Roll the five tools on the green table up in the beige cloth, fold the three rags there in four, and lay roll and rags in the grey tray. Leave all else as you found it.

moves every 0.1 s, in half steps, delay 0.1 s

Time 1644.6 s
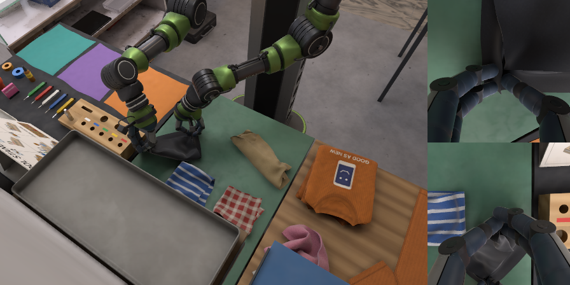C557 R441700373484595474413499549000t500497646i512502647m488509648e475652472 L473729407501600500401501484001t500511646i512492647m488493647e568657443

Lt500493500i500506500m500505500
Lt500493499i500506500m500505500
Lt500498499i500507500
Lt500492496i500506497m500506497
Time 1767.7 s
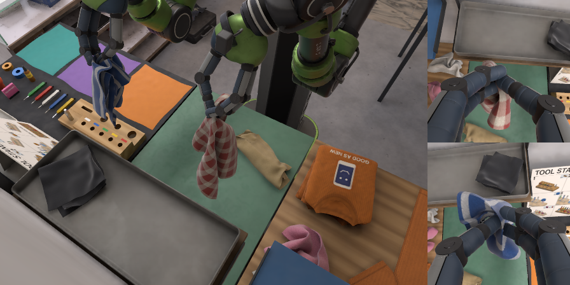C557 R442605364473581447414504550000t500495646i512510647m488508647e466636437 L498604331463578450417496555000t500505644i512500645m488494647e560635384

hold
hold
hold
hold
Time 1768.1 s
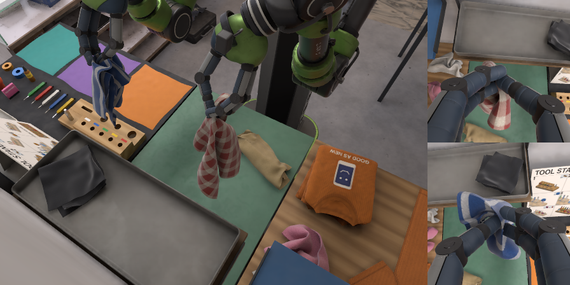C557 R442605364473581447414504550000t500495646i512510647m488508647e466636437 L498604331463578450417496555000t500505644i512500645m488494647e560635384

hold
hold
hold
hold
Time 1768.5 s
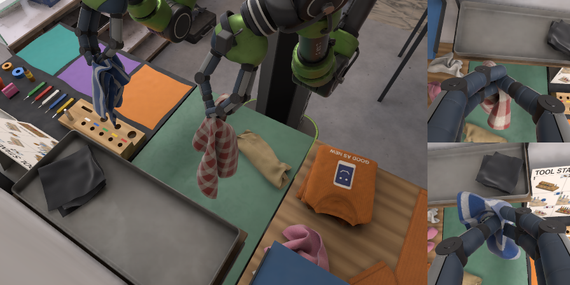C557 R442605364473581447414504550000t500495646i512510647m488508647e466636437 L498604331463578450417496555000t500505644i512500645m488494647e560635384

hold
hold
hold
hold
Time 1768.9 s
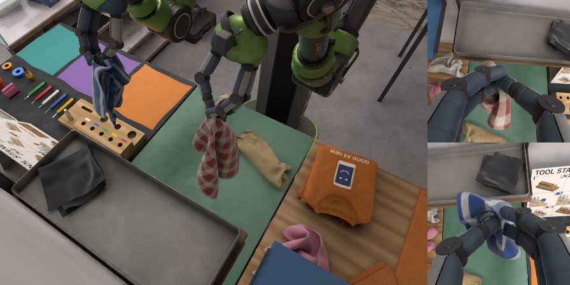C557 R442605364473581447414504550000t500495646i512510647m488508647e466636437 L498604331463578450417496555000t500505644i512500645m488494647e560635384

hold
hold
hold
hold
L499512514
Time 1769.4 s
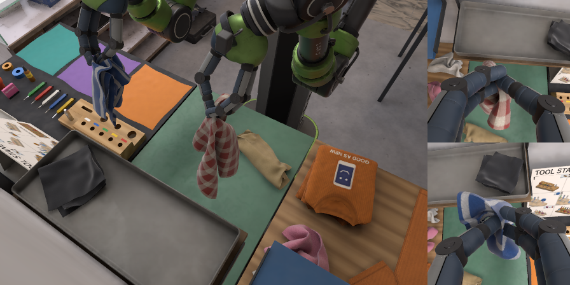C557 R442605364473581447414504550000t500495646i512510647m488508647e466636437 L498604331463578450417496555000t500505644i512500645m488494647e560635384

L495526529501500498500
L494538541
L493538542501498498500
L493542542501498498500
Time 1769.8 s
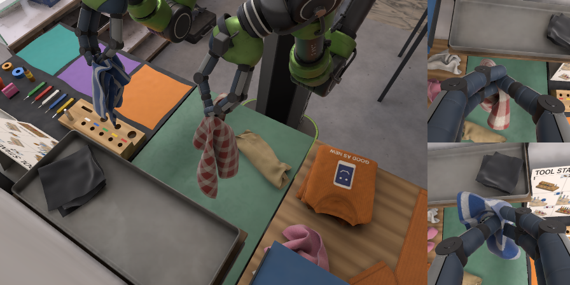C557 R442605364473581447414504550000t500495646i512510647m488508647e466636437 L497609336464579450417497555000t500505644i512500645m488494647e560639389

L491542541
L493544540502500497500
L493546540
L491548538504500498500
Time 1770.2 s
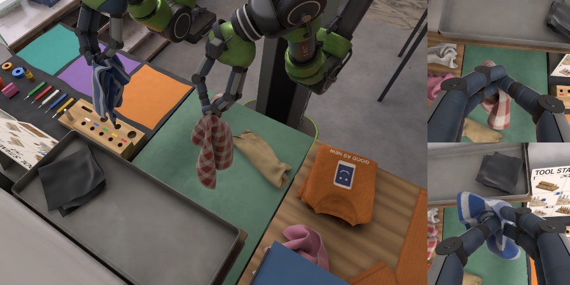C557 R442605364473581447414504550000t500495646i512510647m488508647e466636437 L495617343465580451416497555000t500505644i512500645m488494647e561645396

L491550538
L490550540504500498500
L491554538505500496500
L489554537506500495500
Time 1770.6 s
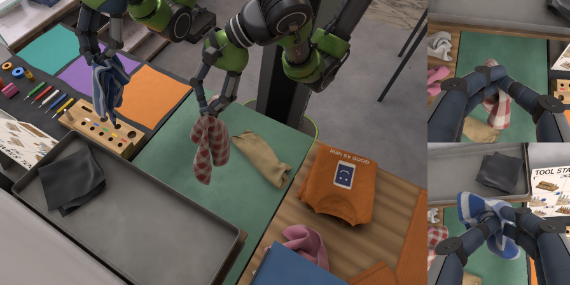C557 R442605364473581447414504550000t500495646i512510647m488508647e466636437 L493626350466582453416497555000t500505644i512500645m488494647e563650403

L489558537508500496500
L488560536508500496500
L488560536508500496500
L488562536508500496500
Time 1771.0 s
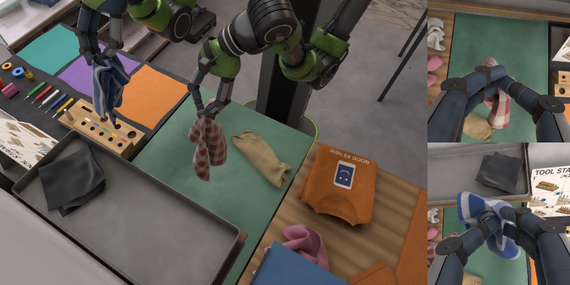C557 R442605364473581447414504550000t500495646i512510647m488508647e466636437 L491635355468584456416497554000t500505644i512500645m488494647e565653407

L489562537508500496500
L488564536508500496500
L488564536507500498500
L489562534507500498500
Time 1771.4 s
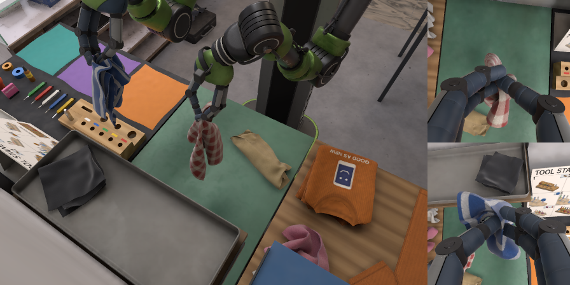C557 R442605364473581447414504550000t500495646i512510647m488508647e466636437 L488648362471587461416496554000t500505644i512500645m488494647e569658414

L489562534508500496500
L490560533508500496500
L490560533508500496500
L491560531508500496500
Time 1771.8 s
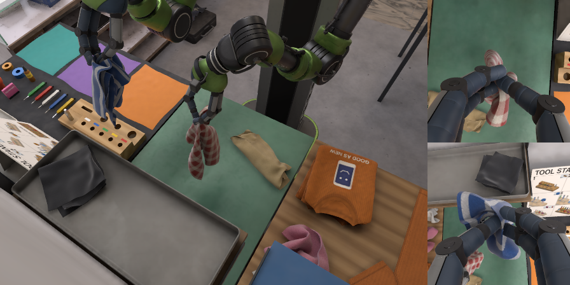C557 R442605364473581447414504550000t500495646i512510647m488508647e466636437 L486659368473590465416496554000t500505644i512500645m488494647e572661419

L489560532510500497500
L490558530510500497500
L490560530510502497500
L490558530510502497500
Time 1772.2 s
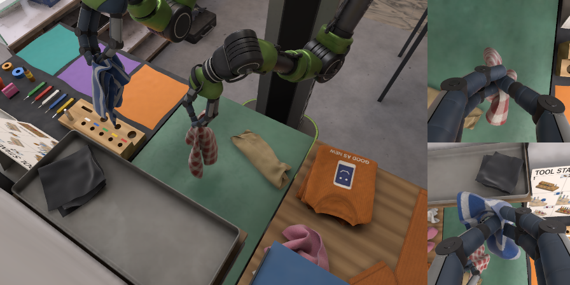C557 R442605364473581447414504550000t500495646i512510647m488508647e466636437 L484669373475592470416495554000t500505644i512500645m488494647e574662422

L491556528510502497500
L496538519
hold
L502502504500500500500
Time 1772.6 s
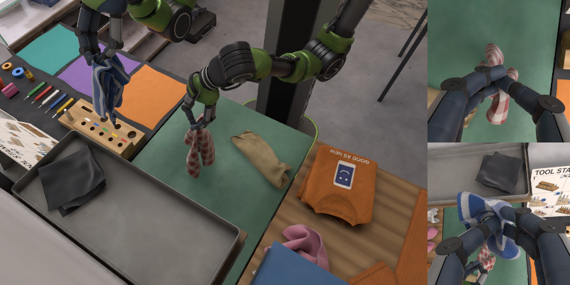C557 R442605364473581447414504550000t500495646i512510647m488508647e466636437 L482677377476594474416494554000t500505644i512500645m488494647e576663424

hold
hold
L502498501
hold
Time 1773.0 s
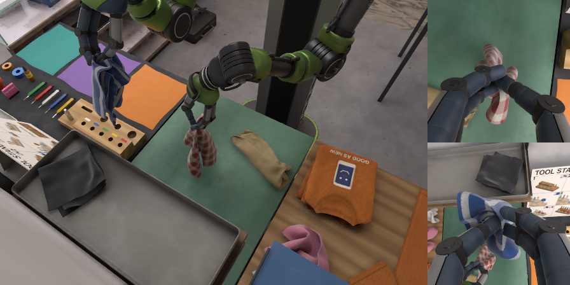C557 R442605364473581447414504550000t500495646i512510647m488508647e466636437 L482677377476594474416494554000t500505644i512500645m488494647e576663424

hold
hold
hold
hold
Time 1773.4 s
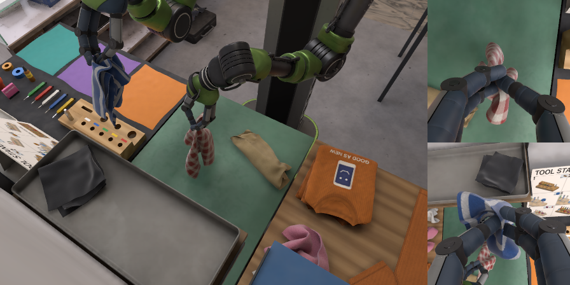C557 R442605364473581447414504550000t500495646i512510647m488508647e466636437 L482677377476594474416494554000t500505644i512500645m488494647e576663424

hold
hold
hold
hold
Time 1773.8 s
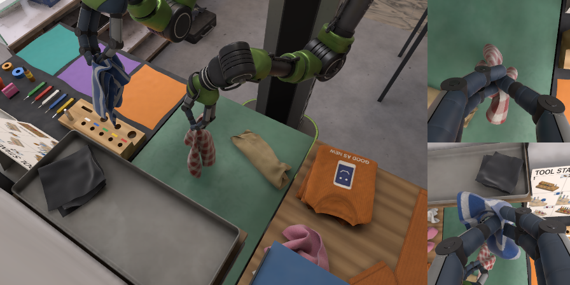C557 R442605364473581447414504550000t500495646i512510647m488508647e466636437 L482677377476594474416494554000t500505644i512500645m488494647e576663424

hold
hold
hold
hold
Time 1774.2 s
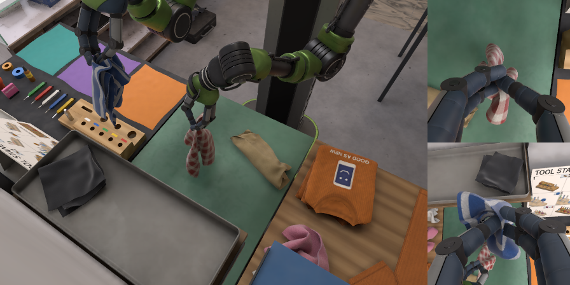C557 R442605364473581447414504550000t500495646i512510647m488508647e466636437 L482677377476594474416494554000t500505644i512500645m488494647e576663424

hold
hold
hold
hold
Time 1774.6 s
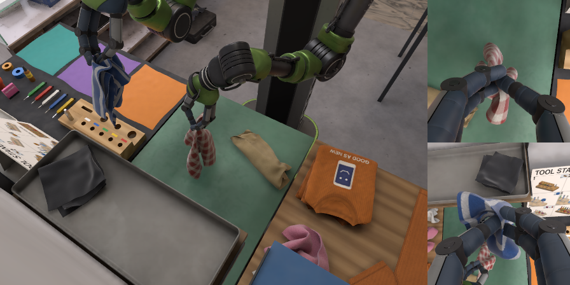C557 R442605364473581447414504550000t500495646i512510647m488508647e466636437 L482677377476594474416494554000t500505644i512500645m488494647e576663424

hold
hold
hold
hold
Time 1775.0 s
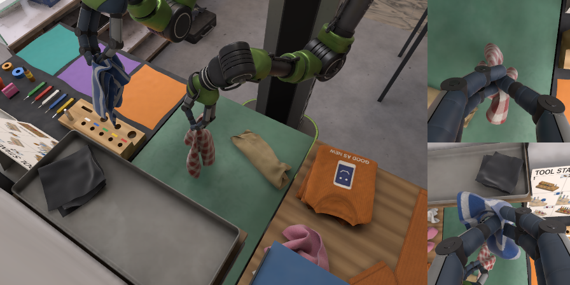C557 R442605364473581447414504550000t500495646i512510647m488508647e466636437 L482677377476594474416494554000t500505644i512500645m488494647e576663424

hold
hold
hold
hold
